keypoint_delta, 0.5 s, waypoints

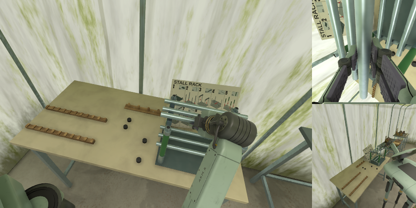R 202 460 386, -5 73 68, -15 67 -73, 21. Base. Camera 781, 6 70 72, 100 -9 0

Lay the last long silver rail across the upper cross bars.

R500513499497514486503487516 B500500500
